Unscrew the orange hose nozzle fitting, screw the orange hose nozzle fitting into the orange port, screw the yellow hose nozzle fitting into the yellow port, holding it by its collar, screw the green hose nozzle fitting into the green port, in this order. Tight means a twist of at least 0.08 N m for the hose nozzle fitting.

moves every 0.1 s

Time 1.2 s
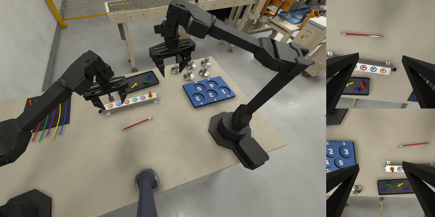C556 R509592352501600500408501460066 L451615331499600499408498461066

R500495500501500502470 L500490500502500498500
R497500503501507502500
R492508508501519502500
R485520515500534502500
R479533523500547501500
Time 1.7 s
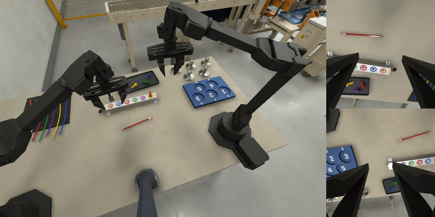C556 R506595354500600500401500484036 L451615331499600499408499461066

R475540527500555501500
R473543528500558501500
R473543528500559501500
R473543527500559501500
R473543527499559501500
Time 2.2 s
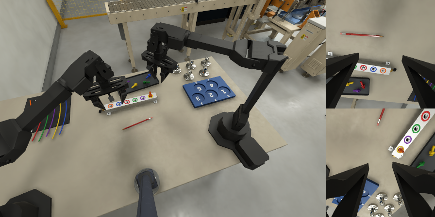C556 R495613365500600500424500565036 L451615331499600499408499461066

R473544528499559501500
R472544529500559502500
R471542529500559502500
R472540527501556502500
R475539524501549502500
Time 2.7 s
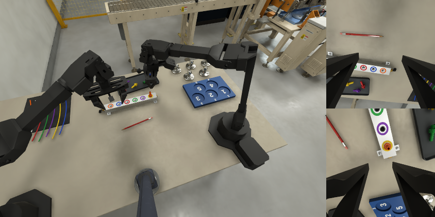C556 R485633376501600499500501600036 L451615331499600499408499461066

R481536518501536502500
R488532512501520502500
R493525506
R498520502500503501500
R500513501
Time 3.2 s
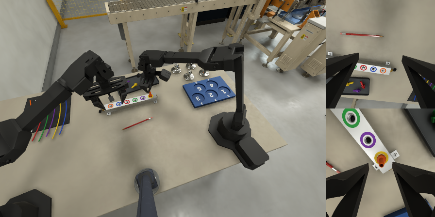C556 R482645379500600499524501597036 L451615331499600499408499461066

hold
hold
R499498501
R499498501500500501495
R499500501
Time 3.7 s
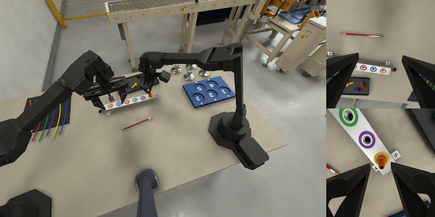C556 R482648379500600499524501597031 L451615331499600499408499461066

R499503501
R499507502
R499511502
R499514502501500501500
R500515502
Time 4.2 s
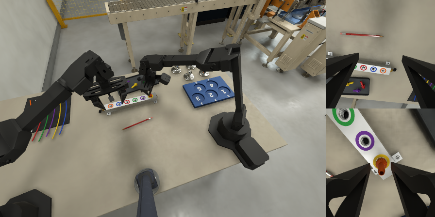C556 R482651379500600499524501597031 L451615331499600499408499461066

R500513502
R500510501
R499506501
hold
hold
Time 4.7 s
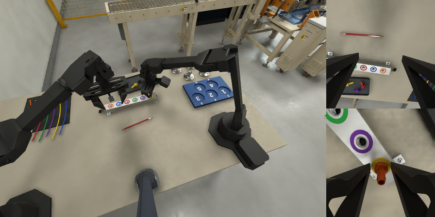C556 R482656379500600499524501597031 L451615331499600499408499461066

hold
R499498501501500501469
hold
hold
R499497501
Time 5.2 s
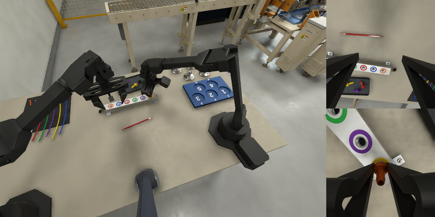C555 R482657379500600499524501597019 L451615331499600499408499461066

hold
R499497501501486502500
R499497501501464502500
R499496500501442502500
R499496500501432502500
R499496500501430502500
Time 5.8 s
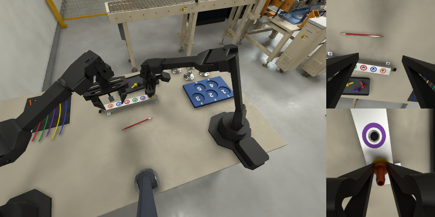C555 R482657379500600499471501596019 L451615331499600499408499461066

R499495500501430502500
R499495501501431502500
R499495501501431502500
R499494501501431502500
R499494501501431502500
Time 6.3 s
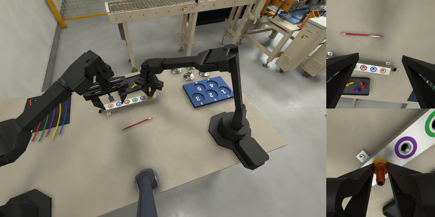C555 R482656379500600499402500522019 L451615331499600499408499461066

R499494501501431502500
R499493501501431502500
R498493501501431502500
R498493501501431502500
R498493501502432502500
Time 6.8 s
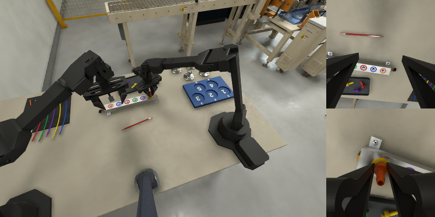C555 R482656379500600499432499427019 L451615331499600499408499461066

R498493501502431502500
R498492501502431502500
R498492500502430502500
R498492500502431502500
R497492500502431502500
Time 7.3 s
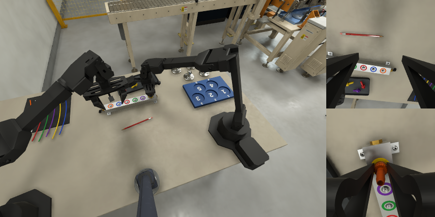C555 R482656379500600499528499404019 L451615331499600499408499461066

R497492500501431502500
R497491500501430503500
R497491500502430503500
R497491500502431503500
R497491500502431503500
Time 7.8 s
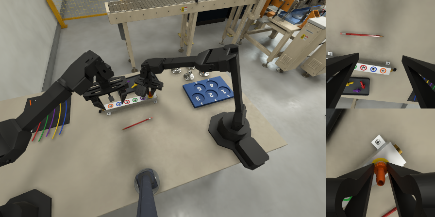C555 R482656379500600499594500467019 L451615331499600499408499461066

R497490500502431502500
R497490500502431502500
R496490500502431502500
R496489500502445502500
R497490500501467502500
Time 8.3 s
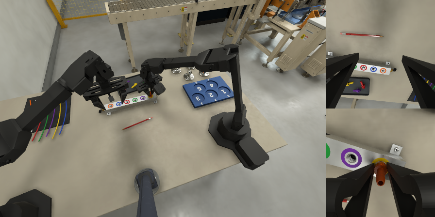C556 R482656379499600500577501564019 L451615331499600499408499461066

hold
hold
R497490500501499502510
hold
hold
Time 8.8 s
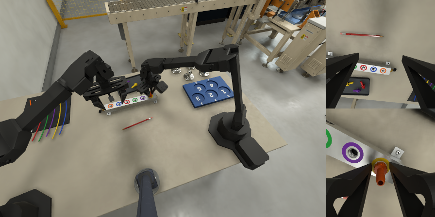C556 R482656379500600499564501577027 L451615331499600499408499461066

hold
R496490500501505502500
R497490500501525502500
R497489500500547502500
R496489501500563502500
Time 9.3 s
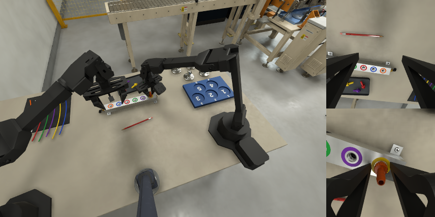C556 R482656379500600499581501559029 L451615331499600499408499461066

R497489501500567502500
R496490501500568503500
R496490501500569503500
R496490501500569503500
R496490501500569502500
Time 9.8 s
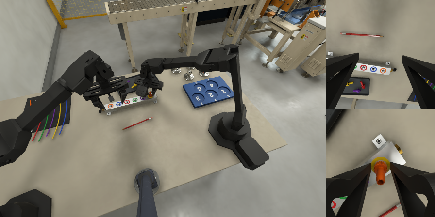C556 R482656379500600499596500471029 L451615331499600499408499461066

R497489501500569502500
R497489501500569502500
R497489501500569502500
R496489501500569502500
R496489501500569502500
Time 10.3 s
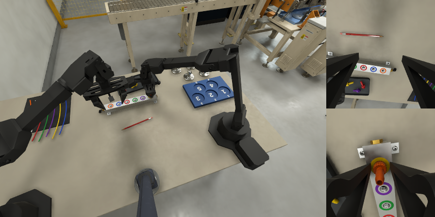C556 R482656379500600499513499401029 L451615331499600499408499461066

R496489501500569503500
R496490501500569503500
R496490501500569503500
R496490501500569502500
R497490501500569502500
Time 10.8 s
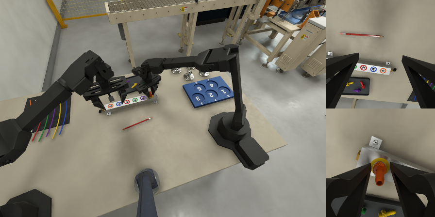C556 R482656379499600499428499431029 L451615331499600499408499461066

R497489502500569502500
R496489502500569502500
R496490502500569502500
R496490502500569502500
R496490502500569502500
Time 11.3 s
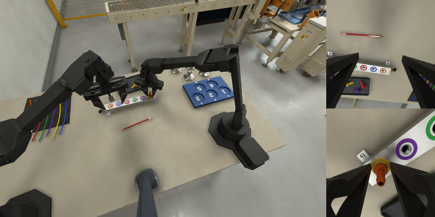C556 R482656379500600499404500528029 L451615331499600499408499461066

R496490502500569502500
R496490502500569502500
R496490502500569502500
R496490502500569502500
R496490502500564502500
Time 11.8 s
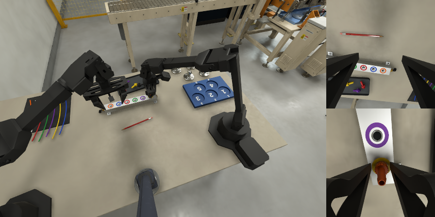C556 R482656379500600499486501599029 L451615331499600499408499461066

R496490502501544503500
hold
hold
hold
R497490501501500502471
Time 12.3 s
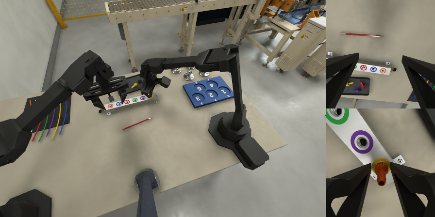C556 R482656379499600499524501597029 L451615331499600499408499461066

hold
hold
R497490500
R497490500501495502500
R497490500501475502500
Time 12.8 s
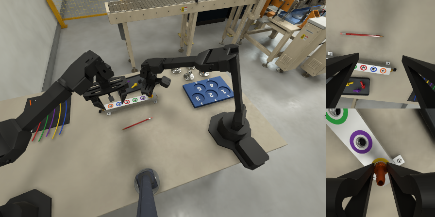C556 R482656379499600499524501597019 L451615331499600499408499461066

R497490500502452502500
R497489500502437502500
R497489500502432502500
R497489500502431502500
R497489500502430502500
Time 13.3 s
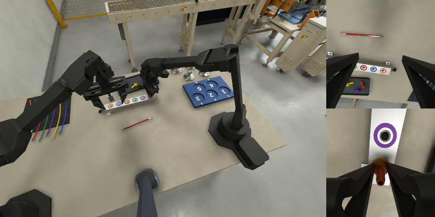C555 R482656379499600499451500587019 L451615331499600499408499461066

R497489501502430502500
R497489501502430502500
R496489501502431503500
R496489501502431503500
R496489501502431503500
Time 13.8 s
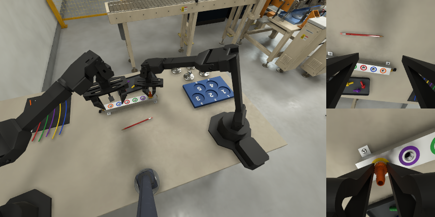C555 R482656379500600499400500491019 L451615331499600499408499461066

R496489501502431503500
R496489501502431503500
R496489501502431503500
R496489501502431503500
R496489501502431503500
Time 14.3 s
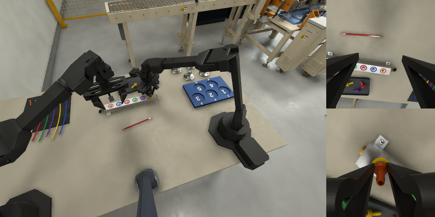C555 R482656379500600499457499410019 L451615331499600499408499461066

R496489501502431503500
R496489501502431503500
R496489500502430503500
R496489500502430503500
R496489500502431503500
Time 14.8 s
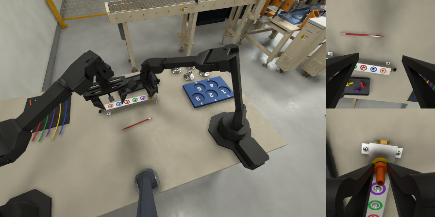C555 R482656379500600499548499412019 L451615331499600499408499461066

R496489500502431503500
R496490500502431503500
R496490500502431503500
R496490500502431503500
R496490500502431502500
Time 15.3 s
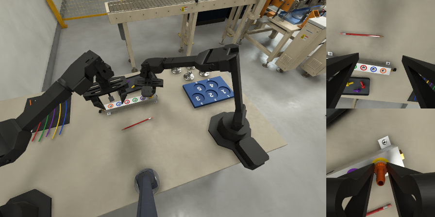C555 R482656379499600499600501507019 L451615331499600499408499461066

R497490500502431502500
R497490500502436502500
R497490500502456502500
R497490500502478502500
R497490500501493502500
